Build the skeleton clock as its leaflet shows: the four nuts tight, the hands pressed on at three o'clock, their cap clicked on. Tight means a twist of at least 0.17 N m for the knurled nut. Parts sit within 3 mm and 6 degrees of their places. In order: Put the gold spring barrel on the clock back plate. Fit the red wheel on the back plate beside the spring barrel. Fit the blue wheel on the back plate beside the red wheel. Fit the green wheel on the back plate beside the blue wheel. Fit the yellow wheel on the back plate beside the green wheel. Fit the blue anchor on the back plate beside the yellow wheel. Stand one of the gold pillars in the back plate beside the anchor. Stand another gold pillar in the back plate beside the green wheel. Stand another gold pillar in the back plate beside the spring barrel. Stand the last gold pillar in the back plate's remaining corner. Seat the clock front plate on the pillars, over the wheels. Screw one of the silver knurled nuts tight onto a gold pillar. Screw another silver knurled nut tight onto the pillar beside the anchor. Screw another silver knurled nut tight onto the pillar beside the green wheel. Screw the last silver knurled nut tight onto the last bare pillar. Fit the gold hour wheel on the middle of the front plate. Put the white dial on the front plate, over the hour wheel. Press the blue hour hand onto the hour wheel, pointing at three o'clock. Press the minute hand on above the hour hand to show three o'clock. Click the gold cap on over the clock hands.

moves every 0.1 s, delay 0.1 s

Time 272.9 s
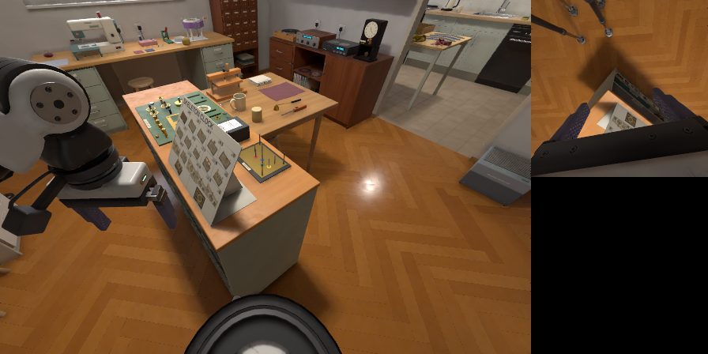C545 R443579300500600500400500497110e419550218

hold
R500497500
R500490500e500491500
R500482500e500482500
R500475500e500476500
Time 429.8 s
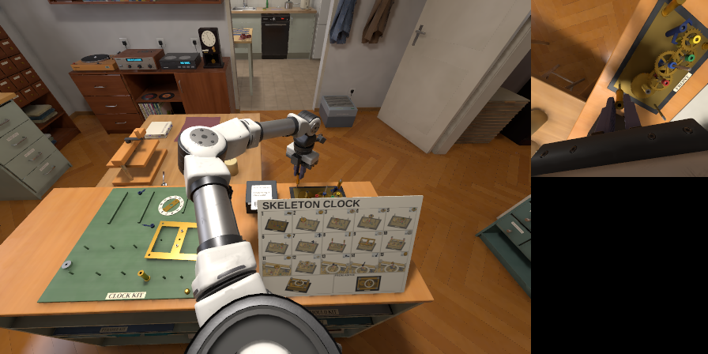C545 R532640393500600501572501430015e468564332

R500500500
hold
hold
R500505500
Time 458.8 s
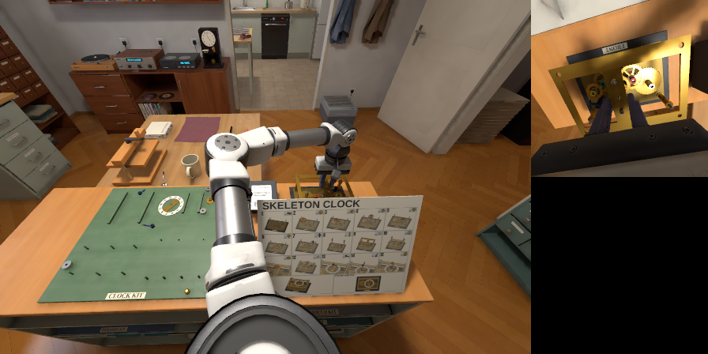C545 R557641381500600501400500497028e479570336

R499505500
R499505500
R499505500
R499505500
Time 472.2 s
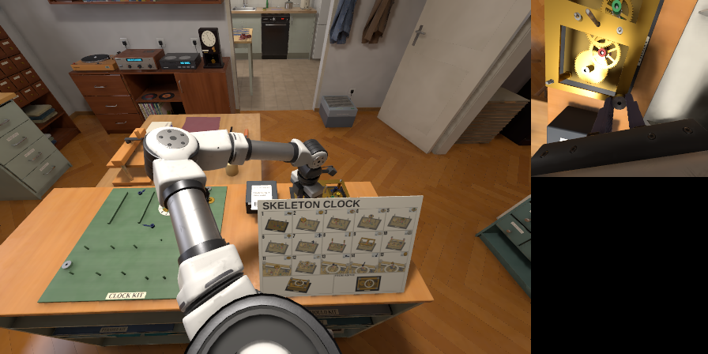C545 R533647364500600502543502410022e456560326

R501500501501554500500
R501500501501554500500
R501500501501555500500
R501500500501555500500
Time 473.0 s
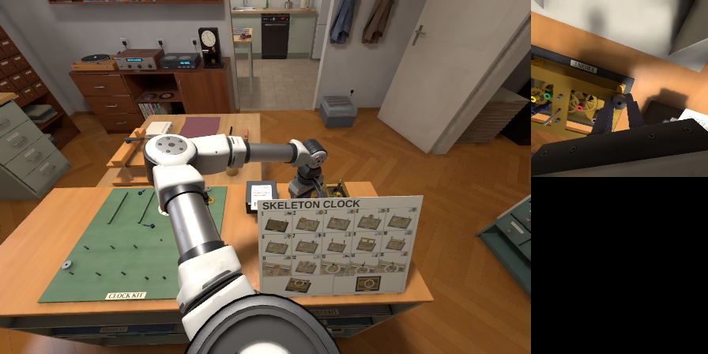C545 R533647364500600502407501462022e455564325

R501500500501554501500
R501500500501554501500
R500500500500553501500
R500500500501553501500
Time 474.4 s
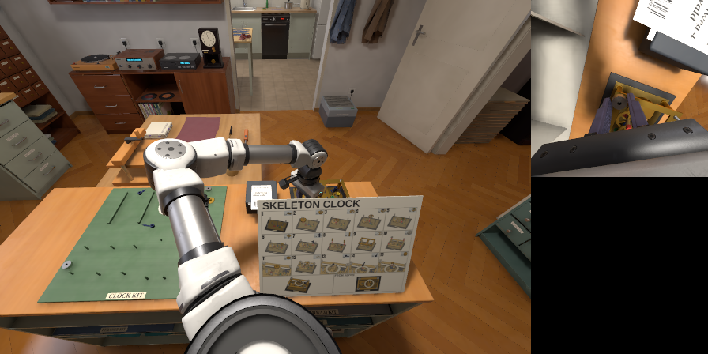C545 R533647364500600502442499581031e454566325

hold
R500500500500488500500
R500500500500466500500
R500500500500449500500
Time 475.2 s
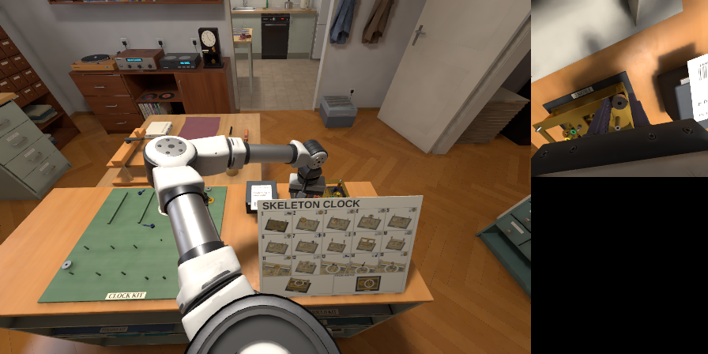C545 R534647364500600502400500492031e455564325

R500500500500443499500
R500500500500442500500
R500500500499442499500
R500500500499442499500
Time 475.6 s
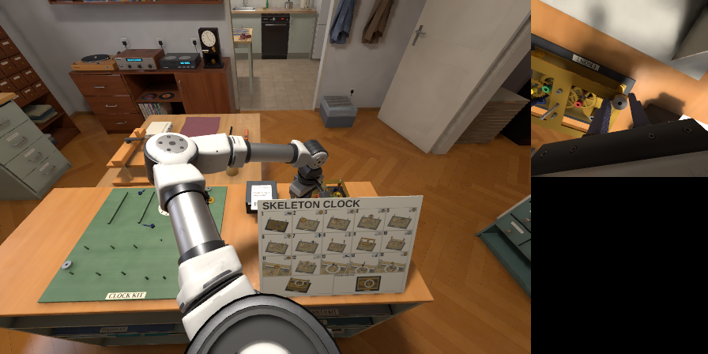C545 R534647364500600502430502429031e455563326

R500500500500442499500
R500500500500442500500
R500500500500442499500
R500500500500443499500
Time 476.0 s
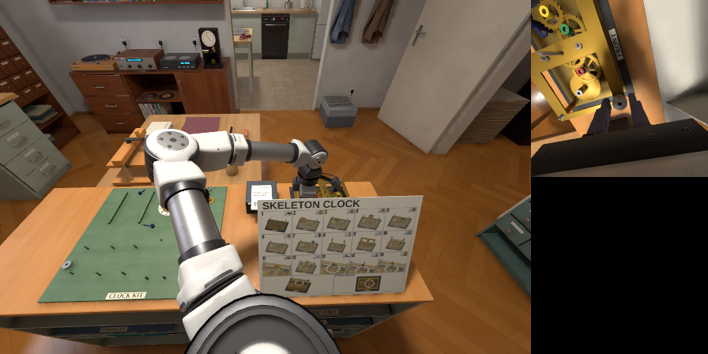C545 R533647364500600502505502400031e456561326

R500500500499443499500
R500500500499442499500
R500500500500442500500
R500500500500442500500e501497500
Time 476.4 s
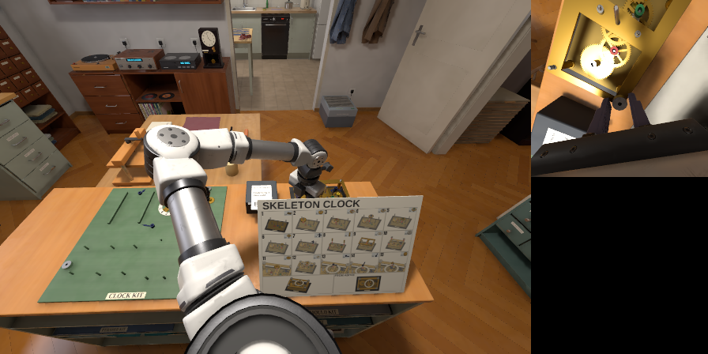C545 R533647364500600502583501444031e457558325

R501500500500443499500
R500500500500442499500
R500500500499442499500
R500500499499442499500
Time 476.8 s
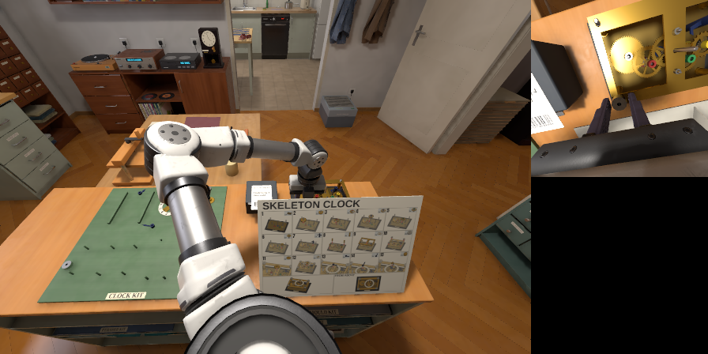C545 R534647365500600503599499512031e458557325

R500500500500443500500
R500500500500443500500
R500500500499442499500
R500501499499442499500
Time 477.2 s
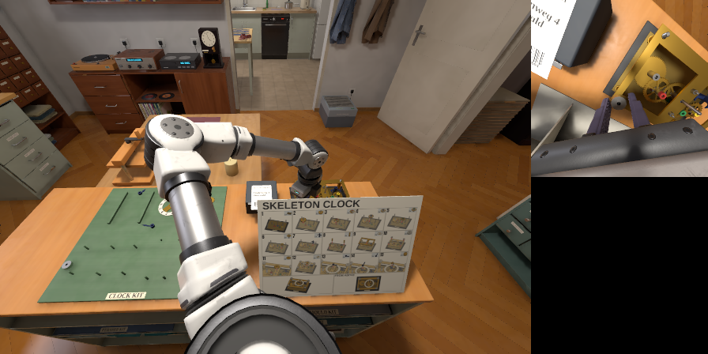C545 R533647364500600502559498581031e459554325

R500500500500442500500
R500500500500455500500
R500500500500476500500
hold
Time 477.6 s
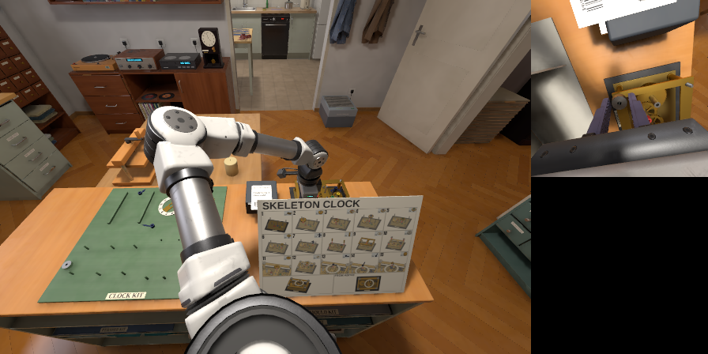C545 R533647364500600502492498600031e461550325

hold
hold
R500500500500501500485
hold
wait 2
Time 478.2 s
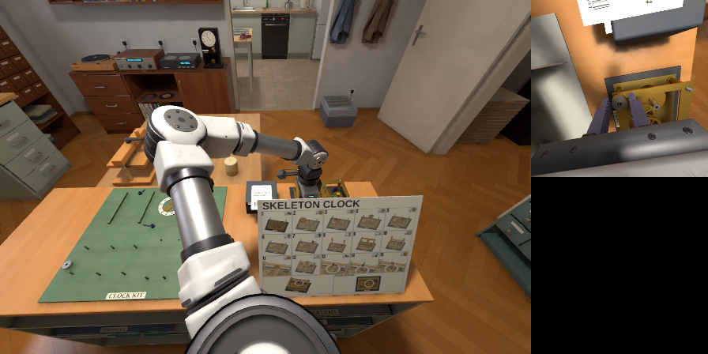C545 R533647364500600502491498600025e461550325

hold
hold
R500500500500512500500
R500500500500534500490
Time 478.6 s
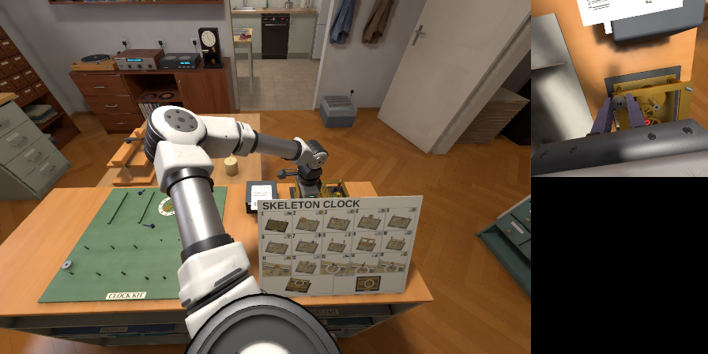C545 R533647364500600502492498600024e461550325

R500500500500551500500
R500500500500557500500
R500500500501557501500
R500500500501557501500
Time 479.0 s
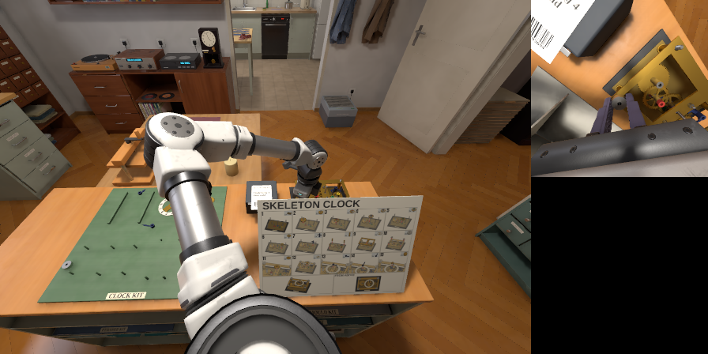C545 R533647364500600502558498581024e459553325

R500500501500558501500
R500500501500558500500
R500500501501558500500
R500500501501558500500
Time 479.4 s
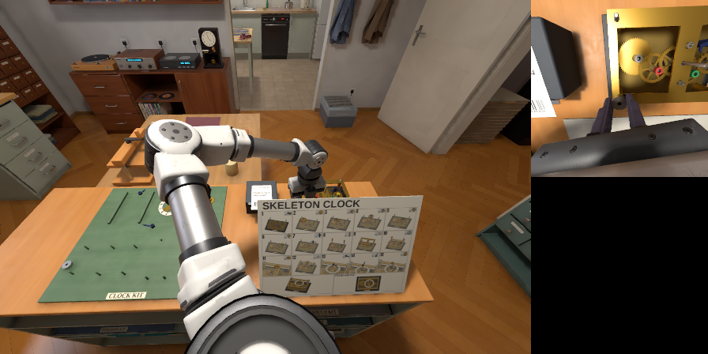C545 R533647364500600502600500502024e458557326

R501500501501558500500
R501500501501557500500
R501499501501558501500
R501499501501558501500
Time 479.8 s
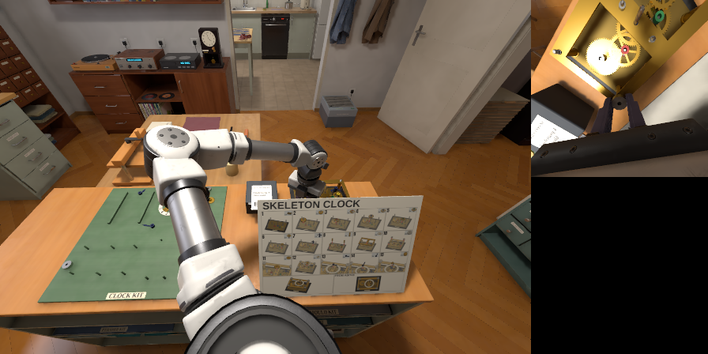C545 R533647364500600502577501436024e457559325

R501500501500558501500
R501500501500558500500
R501500501501558500500
R500500500501558500500
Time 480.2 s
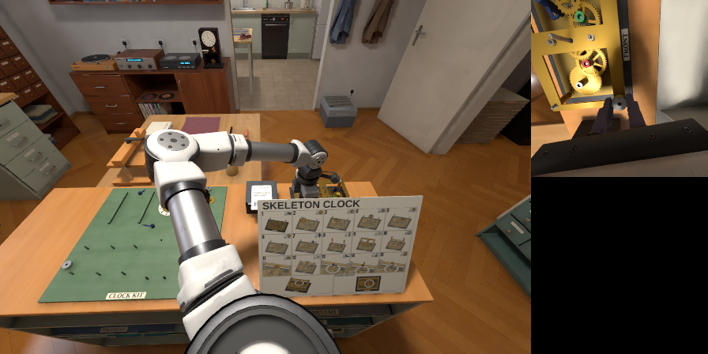C545 R534647364500600502505502400023e456561326

R500500501501557501500
R500500501501557501500
R500500501501558501500
R500500501501558501500
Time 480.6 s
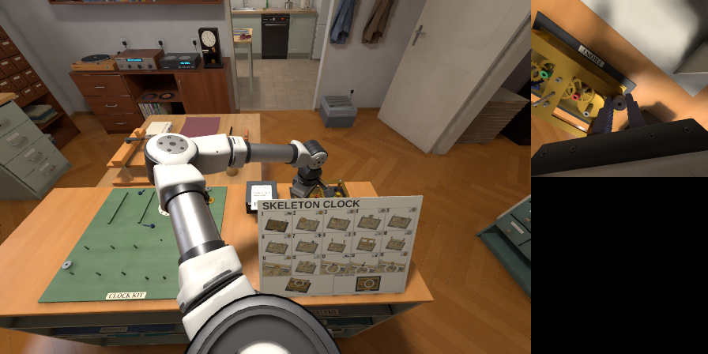C545 R534647364500600502431501428022e455563326

R500500501501558500500
R500500502501558500500
R500500502501558501500
R500500502501558500500
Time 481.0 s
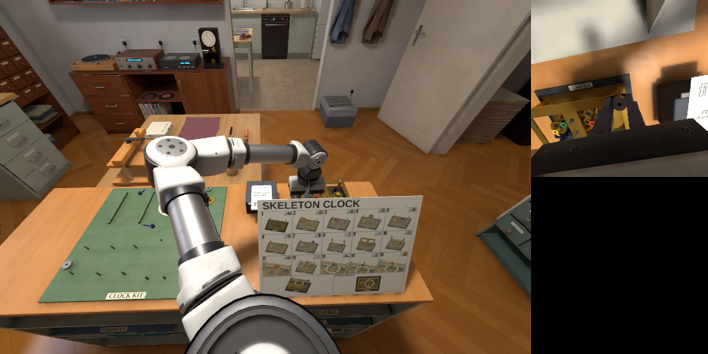C545 R533647364500600501400500502022e455565326

R501500502501557500500
R501500502502557500500
R501500502502546500500
R501500502501524500500
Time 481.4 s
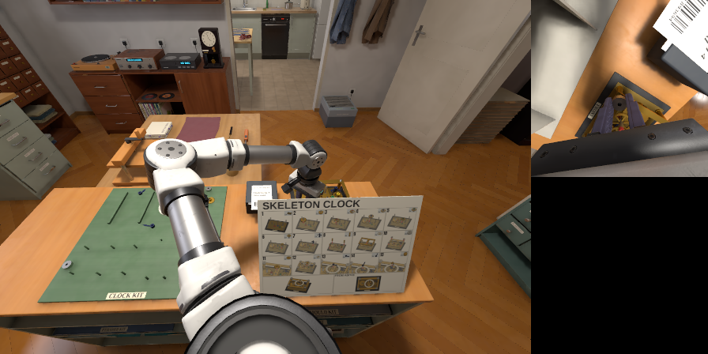C545 R533648364500600502432499574022e454566325

hold
hold
R501500501501500500500
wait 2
R501500501501499500510
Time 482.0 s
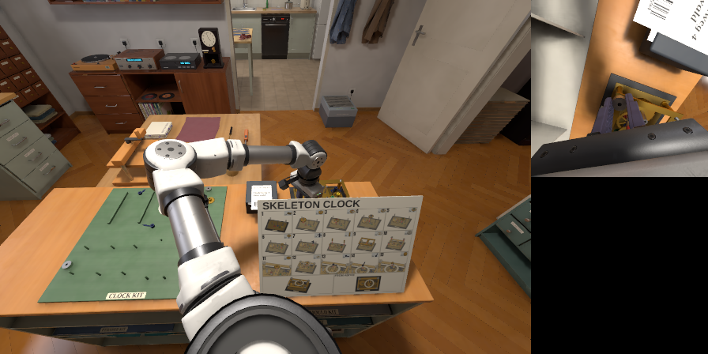C545 R533648364500600502442499582022e454567325

R501500501501499500509
hold
R501500501
R501500500500488500500
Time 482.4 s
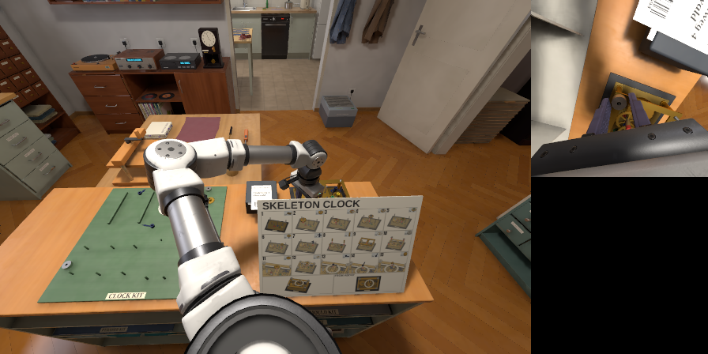C545 R533647364500600502442498581031e454566325

R500500500500466500500
R500500500499449499500
R500500500499443499500
R500500500500442499500
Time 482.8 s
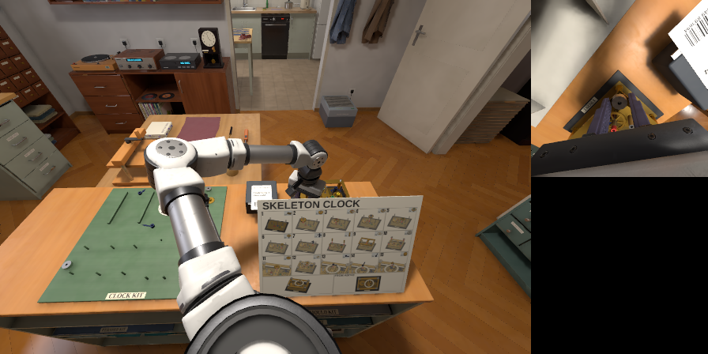C545 R534647364501600502409500542031e455566326

R500500500500442500500
R500500500499442500500
R500500500499442499500
R500500500500443499500
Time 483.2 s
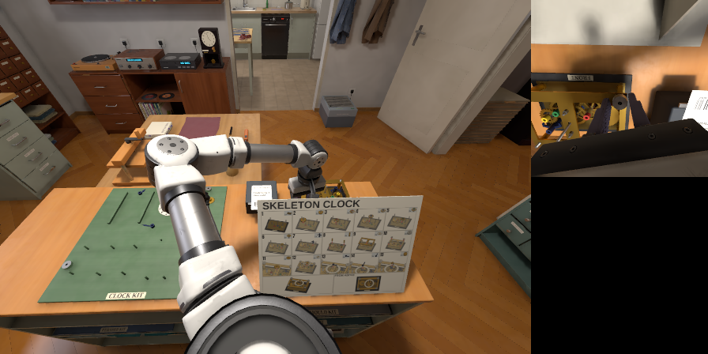C545 R534647365500600502412501453031e455564326

R500500499500443499500
R500500499500442499500
R500500500499442499500
R500500500499442499500
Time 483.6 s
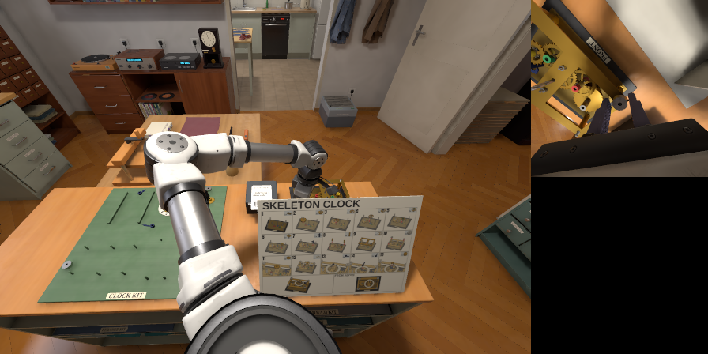C545 R533647364500600503465503407031e455562326

R500500500500442500500
R500500500500442500500
R500500500500443499500e501498500
R500500500500443499500
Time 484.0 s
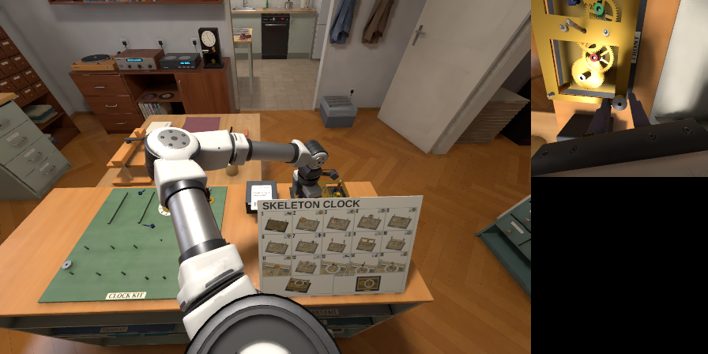C545 R533647365500600502553502415031e456560326

R500500500499442499500
R500500500499442499500
R500500500500442499500
R500500500500443500500
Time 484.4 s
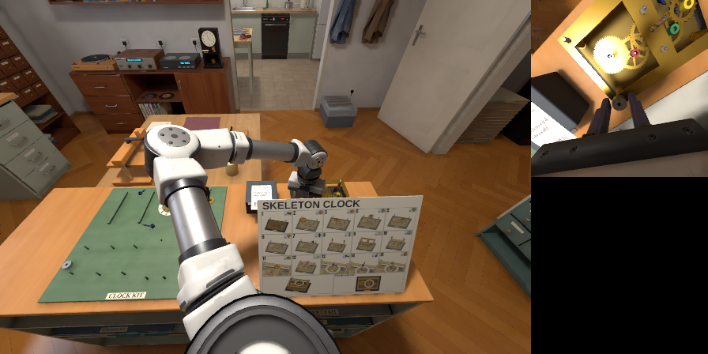C545 R533647364500600502598500482031e457558325

R500500500500443500500
R500500500499442499500
R500500499499442499500
R500500500500442500500
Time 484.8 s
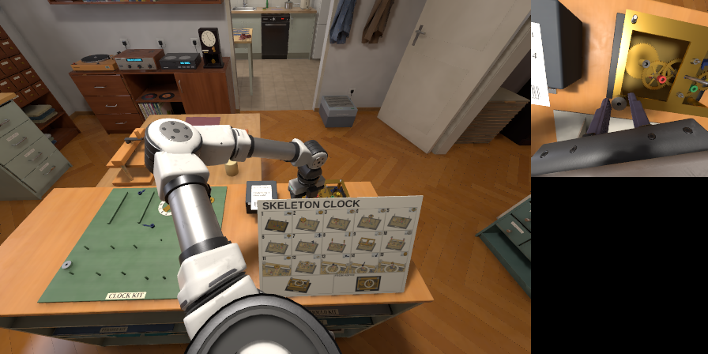C545 R533647364501600502586498551031e458556326

R500500500500442500500
R500500500500442499500
R500500500500443499500
R500500500499455500500e503496500
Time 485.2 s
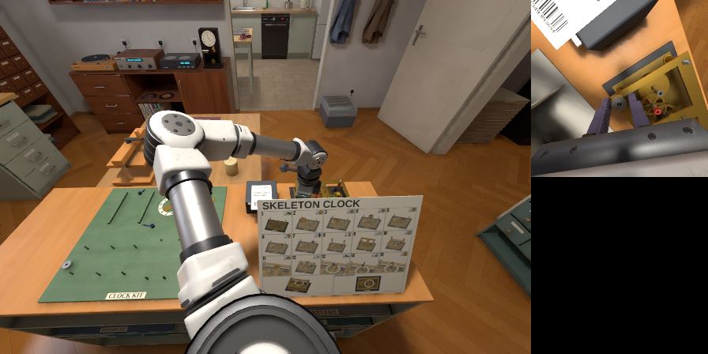C545 R533647364500600503511497599031e460551325

R500500500499476500500
R500500500
hold
hold
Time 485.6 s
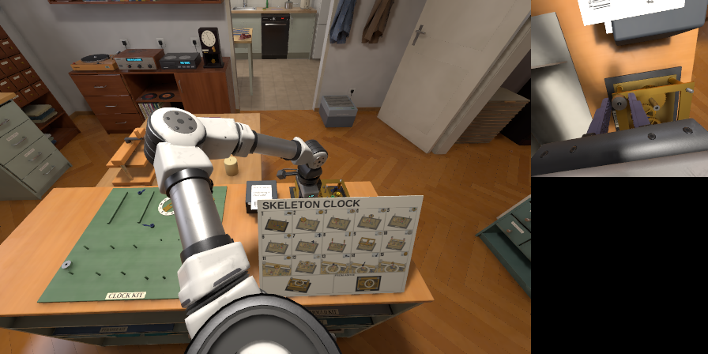C545 R533647364500600502490498599031e461551325

R500500500500501500485
hold
R500500500500500500500
hold
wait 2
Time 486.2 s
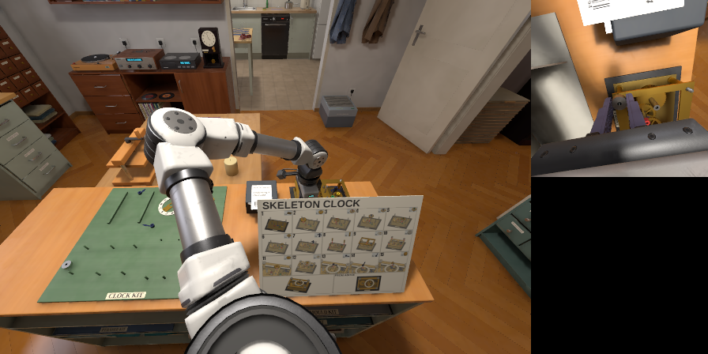C545 R533647364500600502490498600024e461551325

R500500500500512500490
R500500500500534500500
R500500500501551500500
R500500500501557500500
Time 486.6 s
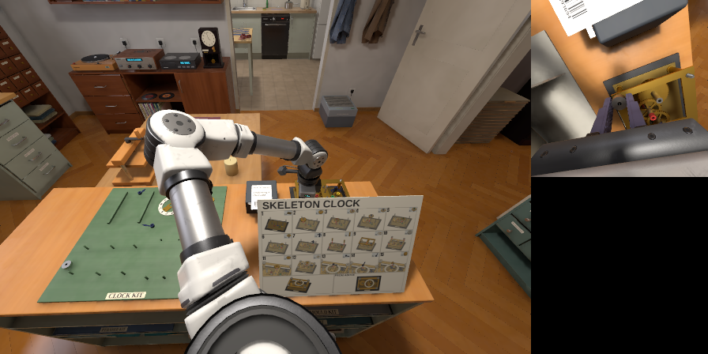C545 R533647364500600502531498595024e460553325

R500500500501558501500
R500500501501558501500
R500500501501557500500
R500500501500557500500
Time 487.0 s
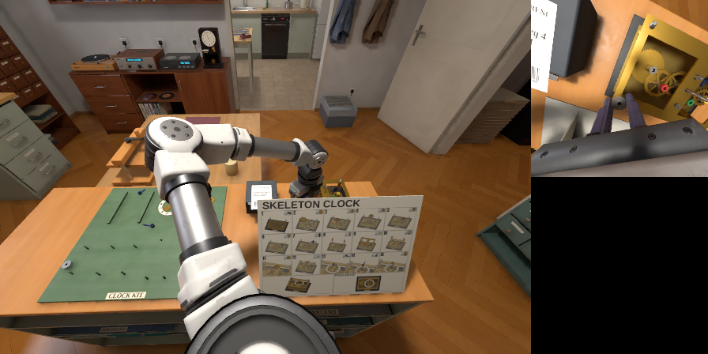C545 R533647364500600502586499551024e459555326

R500500501501558500500
R500500501501558500500
R501500501501558500500
R501500501501558501500
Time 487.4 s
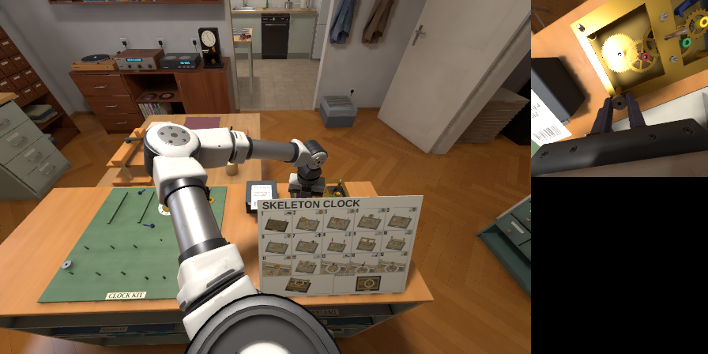C545 R533647364500600502596500472024e457558326

R501500501501558501500
R501500501501558501500
R501500501500557500500
R501500501500557500500
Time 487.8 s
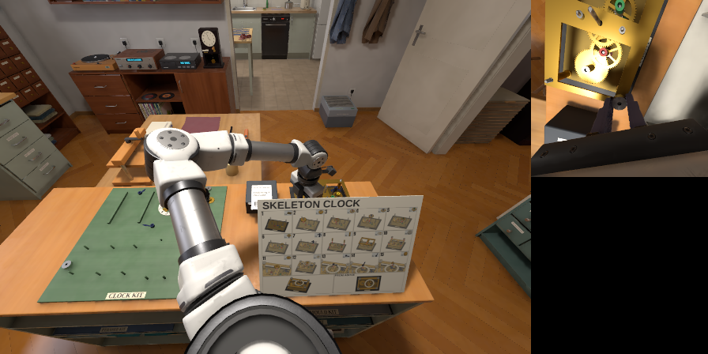C545 R533647364500600502545502411024e456561326

R501500501501558500500
R501500501501558500500
R501500501501558501500
R500500501501558501500
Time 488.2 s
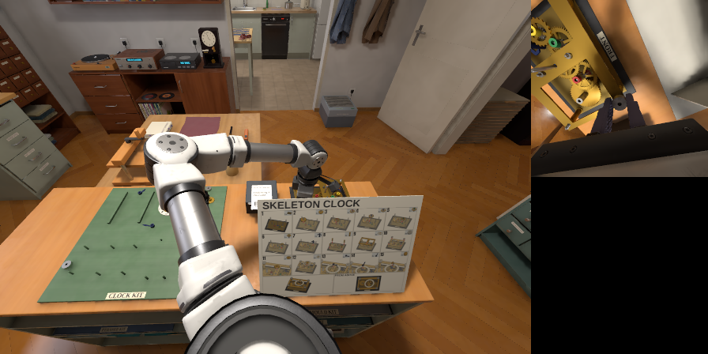C545 R534647364500600502465502406023e455563326

R500500501501558501500
R500500501501557500500
R500500501501557500500
R500500502501558501500
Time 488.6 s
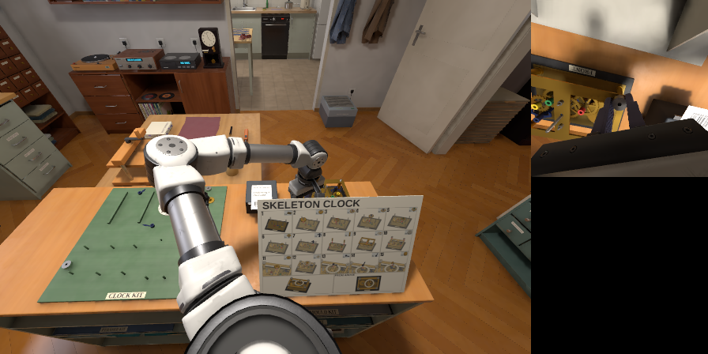C545 R533647364500600502408501461022e455564326

R500500502501558501500
R500500502501558500500
R501500502501558500500
R501500502501558501500
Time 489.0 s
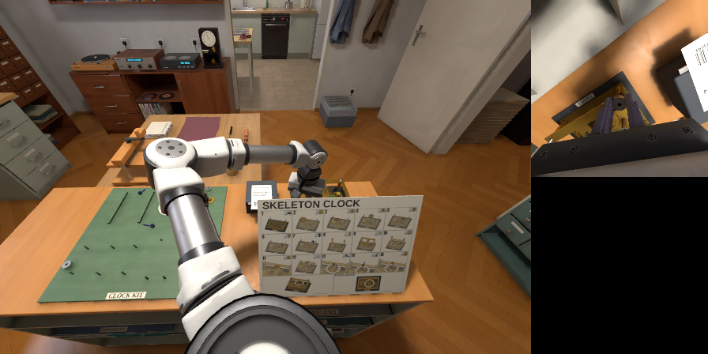C545 R533647364500600501409500542022e454566325

R501500502501545500500
R501500501501523500500
R501500501501507500500
hold
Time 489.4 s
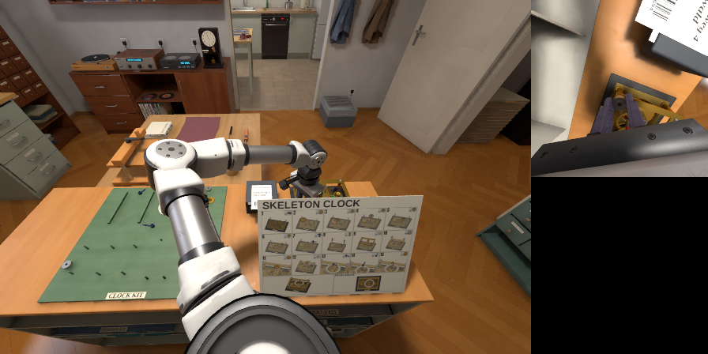C545 R533647364500600501441499581022e454567325

hold
R500500500500500500500
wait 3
R500500500500499500510
R500500500500499500509
hold
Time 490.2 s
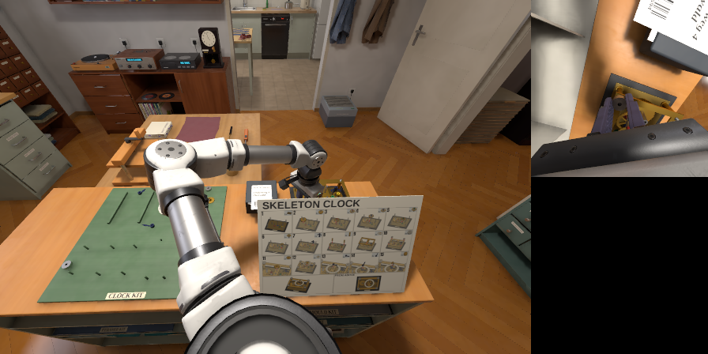C545 R533647364500600501442499581022e454567325

hold
hold
hold
R500500500501492500500
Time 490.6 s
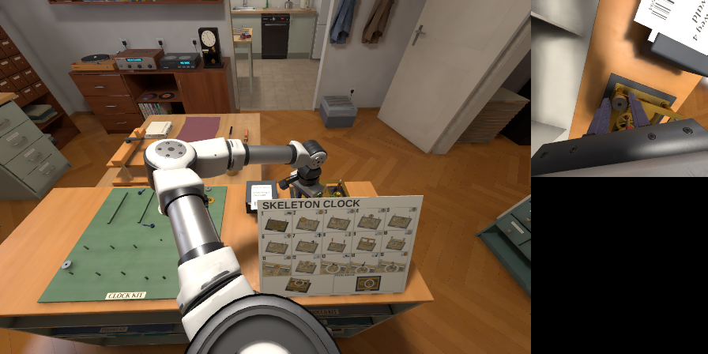C545 R533647364500600501441499581031e454567325

R501500501501471500500
R501500501500452499500
R501500501499443499500
R500500500499442499500
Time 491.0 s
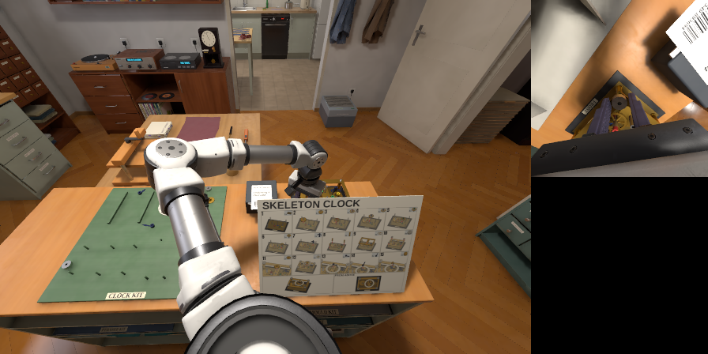C545 R533647364500600502407500536031e454566325

R500500500500442500500
R500500500500442500500
R500500500500442499500
R500500500500442499500
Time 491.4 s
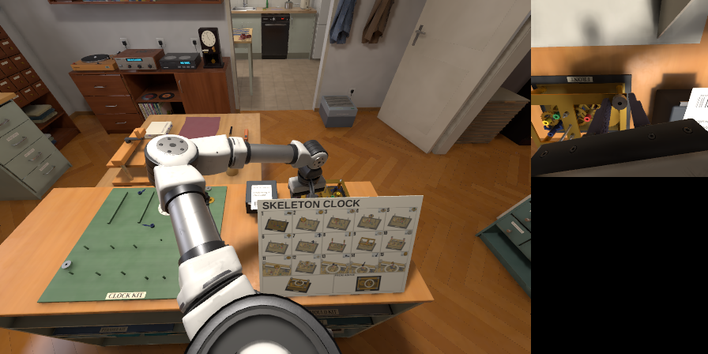C545 R533647365500600502406501466031e455564326

R500500500499443499500
R501500500499443499500
R500500500500442499500
R500500500500442499500
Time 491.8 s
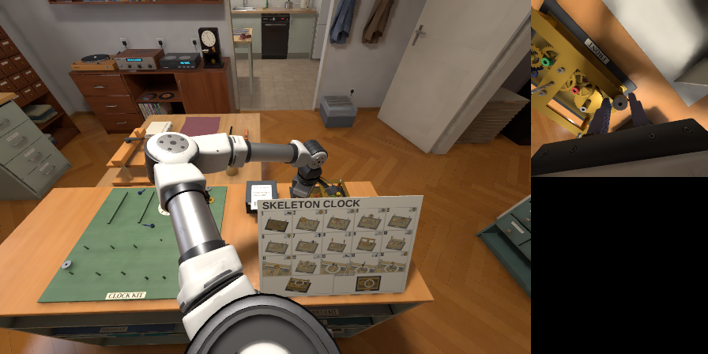C545 R534647364500600502461502408031e456563326

R500500500500442499500
R500500500499442500500e500499500
R500500500499442500500
R500500500500443499500
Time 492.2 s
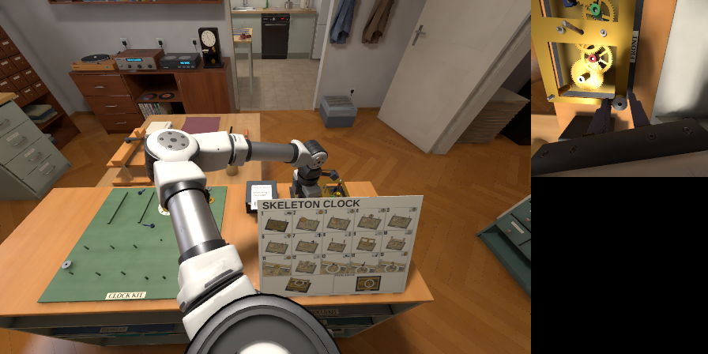C545 R533647364500600502551501414031e456561326

R500500500500443499500
R500500499500442499500
R500500499499442500500
R500500500499442500500
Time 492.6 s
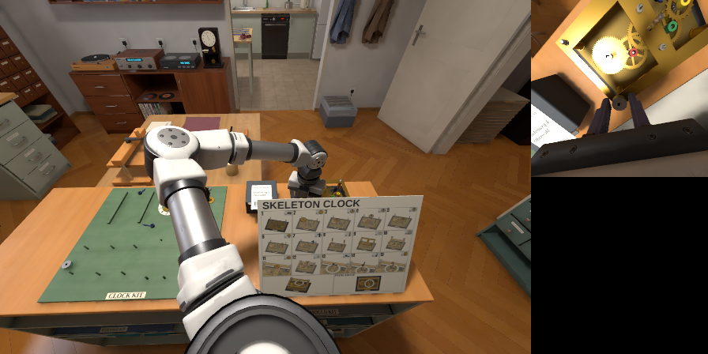C545 R533647364500600502595500468031e457559326

R500500501500442499500
R500500500500442499500
R500500499500443500500
R500500500499443500500
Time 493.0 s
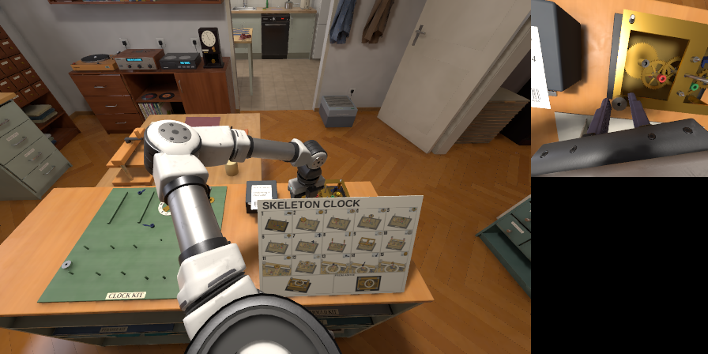C545 R533647364501600502588499548031e458557325

R500500500500442499500
R500500500500442499500
R500500499499442500500
R500500500499451500500
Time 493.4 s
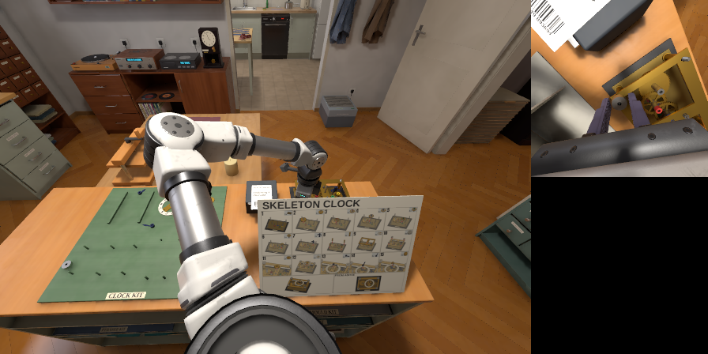C545 R534647364500600502525498597031e459553325

R500500500500472500500
hold
R500500500
hold
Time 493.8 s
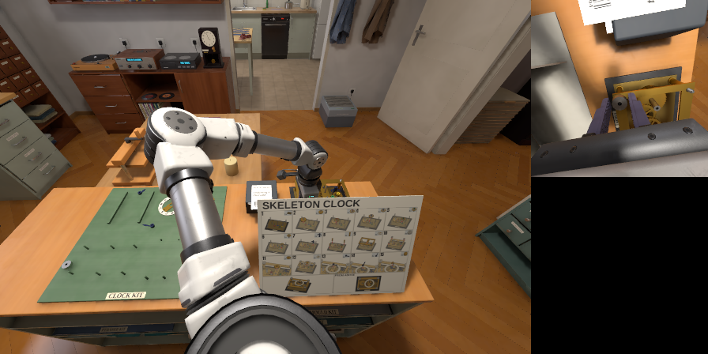C545 R533647364500600502490498599031e461551325

R500500500500500500485
R500500500
hold
hold
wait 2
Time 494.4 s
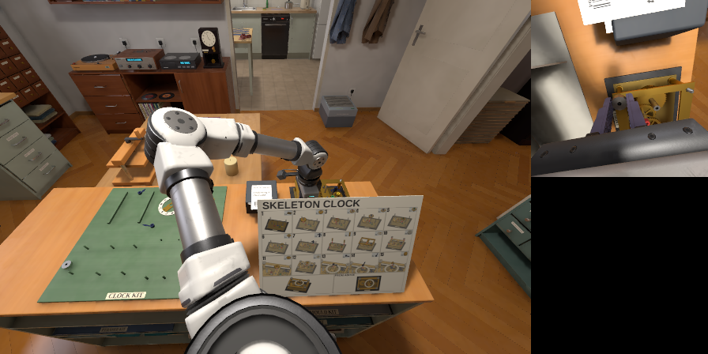C545 R533647364500600502490498599024e461551325

R500500500500509500500
R500500500500530500500
R500500500500548500490
R500500500500556500500
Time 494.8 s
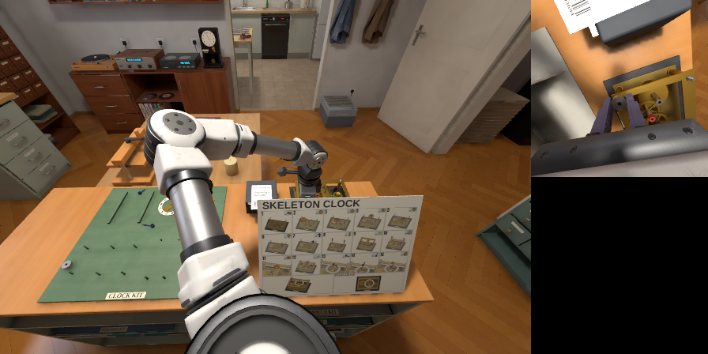C545 R533647364500600502517498599024e460552325

R500500500500558501500
R500500500501558501500
R500500501501558500500
R500500501500558500500
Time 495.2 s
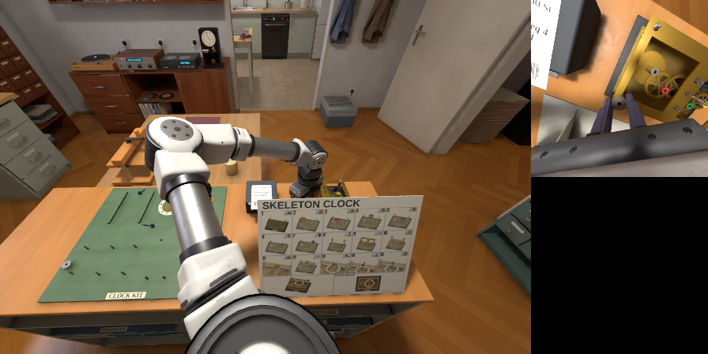C545 R533647364500600502583499555024e459555326

R500500501501558500500
R500500501501557500500
R501500501501557501500
R501500501501558501500
